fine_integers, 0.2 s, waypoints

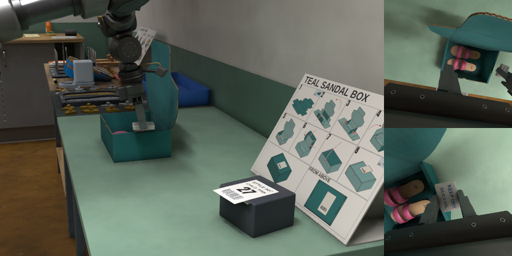R 537 -74 121, 19 -5 -98, -24 -97 0, 39. L 564 189 282, 24 -2 -97, -9 -100 0, 0. Base. Camera 151 -1279 463, 39 88 -27, 91 -40 1
53688,-7449,12066,30749,-3760,3113,3924,56395,18942,28209,31029,-1387,3717,0,0,0,0

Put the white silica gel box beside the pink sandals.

54457,-814,11848,31026,-2576,3180,3787,57902,15881,31191,31026,-1401,3719,49,-9,0,-3
